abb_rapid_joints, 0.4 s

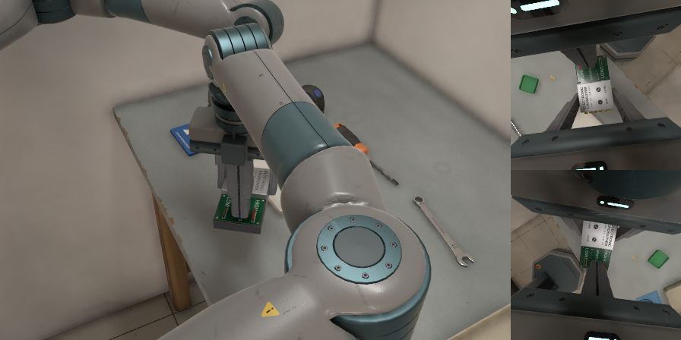R joints 94 0 -88 82 -86 92 -148, 582 121 140, 0 -1 -100, 77 -64 0, 2. L joints 97 37 -99 89 110 -82 -80, 628 182 120, -16 -20 -97, -77 64 0, 75. Torso joints 622. Camera 321 -373 713, 37 65 -66, 87 -50 0
T_ROB_R: MoveAbsJ [94.0,0.2,-88.5,82.0,-86.4,92.3,-148.2], vmax, fine, tool0;
T_ROB_R: g_MoveTo 1.8;
T_ROB_L: MoveAbsJ [97.4,37.1,-99.4,88.9,110.4,-82.5,-80.4], vmax, fine, tool0;
T_ROB_L: g_MoveTo 74.7;
Set_torso [621.5];

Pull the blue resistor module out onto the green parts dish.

T_ROB_R: MoveAbsJ [94.5,0.1,-88.1,81.9,-86.0,92.7,-148.2], vmax, fine, tool0;
T_ROB_R: g_MoveTo 0.4;
T_ROB_L: MoveAbsJ [97.4,37.1,-99.3,88.9,110.6,-82.6,-80.5], vmax, fine, tool0;
T_ROB_L: g_MoveTo 64.7;
